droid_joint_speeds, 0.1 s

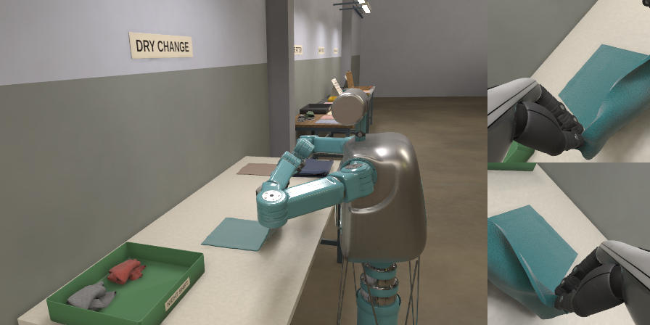R joints 94 30 -79 134 56 -102 91, 419 -69 968, -4 0 -100, 100 9 -4, 0, tips 13 38 125, 21 49 125, 6 52 126. L joints 89 48 -71 141 59 -97 78, 414 144 975, -4 0 -100, -99 14 4, 0, tips 14 -37 125, 22 -48 125, 7 -47 125. Torso joints 249. Base. Camera -5 1443 1539, 35 -90 -26, -93 -35 -5

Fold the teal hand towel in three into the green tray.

[0.09, -0.01, -0.17, 0.04, 0.08, 0.06, 0.14, 1.00, 0.000, 0.000, 0.000, 0.000, 0.000, 0.000, 0.000, 0.000, 0.000, -0.04, -0.01, -0.04, 0.06, 0.01, -0.04, 0.06, 1.00, 0.000, 0.000, 0.000, 0.000, 0.000, 0.000, 0.000, 0.000, 0.000, -0.002, 0.000, 0.000, 0.00]
